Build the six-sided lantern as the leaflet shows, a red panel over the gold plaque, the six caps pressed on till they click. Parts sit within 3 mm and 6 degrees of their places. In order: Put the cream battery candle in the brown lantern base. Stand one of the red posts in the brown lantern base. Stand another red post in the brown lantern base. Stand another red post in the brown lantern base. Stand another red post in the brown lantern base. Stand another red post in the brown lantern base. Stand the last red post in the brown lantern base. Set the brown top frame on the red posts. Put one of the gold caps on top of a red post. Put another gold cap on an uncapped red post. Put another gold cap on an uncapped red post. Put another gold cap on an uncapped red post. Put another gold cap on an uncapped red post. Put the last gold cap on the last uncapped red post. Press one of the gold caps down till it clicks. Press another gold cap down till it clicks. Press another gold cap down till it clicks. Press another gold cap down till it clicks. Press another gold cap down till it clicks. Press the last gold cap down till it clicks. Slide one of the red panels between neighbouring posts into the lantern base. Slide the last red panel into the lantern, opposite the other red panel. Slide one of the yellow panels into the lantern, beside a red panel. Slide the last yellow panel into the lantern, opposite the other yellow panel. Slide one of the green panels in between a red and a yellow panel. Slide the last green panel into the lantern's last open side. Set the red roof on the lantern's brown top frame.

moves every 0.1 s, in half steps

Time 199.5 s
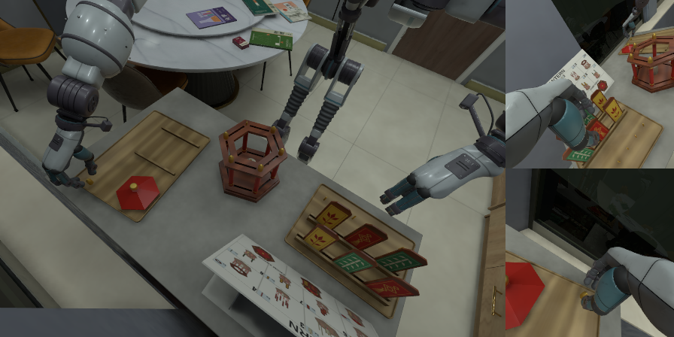C558 R386665337500600500443500418022t522537654i534579655m509580655e433566460 L597613306500600500586500550040t522472653i534412655m509412654e725551362

R501532498t500506500i500494500m500494500
R500532500t499505500i500494500m500494500
R498524499t499505500i500494500m500494500
Rt500505500i500494500m500494500
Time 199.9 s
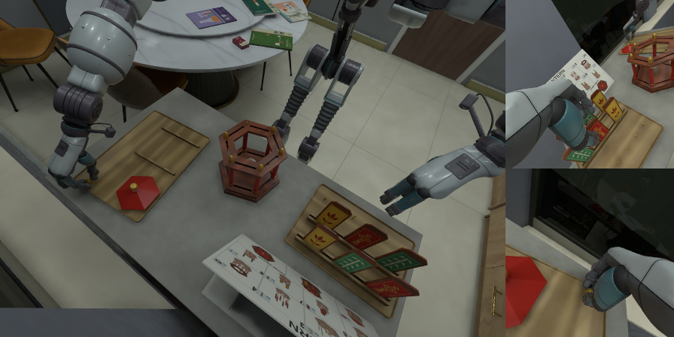C558 R386671337500600500443500418009t521543654i534572655m509573655e434570459 L597613306500600500587500550040t522472653i534412655m509412654e725551362

Rt500505500i500494500m500494500
Rt500500499i500494500m500499500
Rt500504499i500498499m499498499
Rt500508498i499499499m499496498
